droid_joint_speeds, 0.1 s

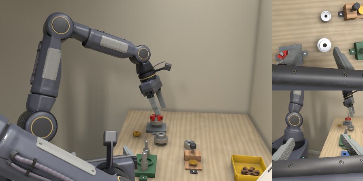R joints 20 26 20 106 47 88 53, 353 -61 204, -39 92 -12, 92 39 2, 110. L joints 41 8 9 92 -2 52 135, 441 467 135, 38 -6 -92, -16 -99 0, 74. Torso joints 444. Base. Camera 550 -707 560, -16 94 -29, 99 17 0

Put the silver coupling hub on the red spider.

[0.00, 0.00, 0.00, 0.00, 0.00, 0.00, 0.00, 0.00, -0.12, 0.09, -0.03, 0.43, -0.13, -0.63, 0.49, 0.33, 0.000, 0.000, 0.000, 0.00]
